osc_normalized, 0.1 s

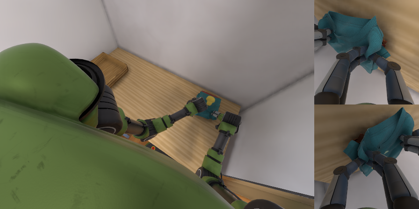R 581 -169 75, 48 43 -77, -8 89 44, 0, tips 0 -9 146, 12 5 147, -12 3 147. L 576 -38 73, 53 -36 -77, -3 89 -45, 0, tips 0 10 145, 12 -5 147, -12 -4 146. Base. Camera 86 34 838, 38 25 -89, 55 -84 0

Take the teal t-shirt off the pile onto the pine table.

[0.000, 0.000, 0.023, 0.042, 0.002, -0.018, 1.00, 0.000, 0.000, 0.000, 0.000, 0.000, 0.000, 0.000, 0.000, 0.000, 0.002, 0.001, 0.028, -0.044, -0.003, 0.032, 1.00, 0.000, 0.000, 0.000, 0.000, 0.000, 0.000, 0.000, 0.000, 0.000, 0.000, 0.000, 0.000]
